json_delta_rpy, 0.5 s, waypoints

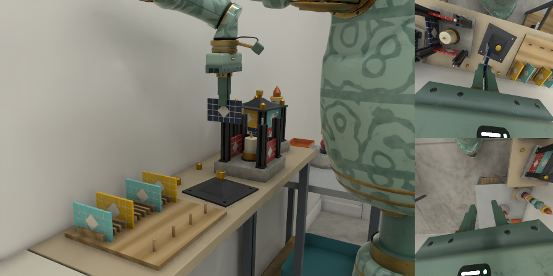R 361 -347 372, 1 0 -100, 78 62 1, 34. L 432 146 224, -1 0 -100, -47 88 0, 5. Base. Camera -383 701 379, 82 -51 -25, -53 -85 0

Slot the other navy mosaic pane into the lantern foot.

{"right": {"position": {"x": -0.1, "y": 0.0, "z": 0.0}, "rotation": {"roll": 0.1, "pitch": 0.0, "yaw": 0.0}}, "left": {"position": {"x": 19.3, "y": -80.1, "z": 13.5}, "rotation": {"roll": -0.2, "pitch": -0.2, "yaw": -0.5}, "grip": 0.00}, "base": {"forward": 0.0, "left": 0.1, "turn_left": 0.0}}
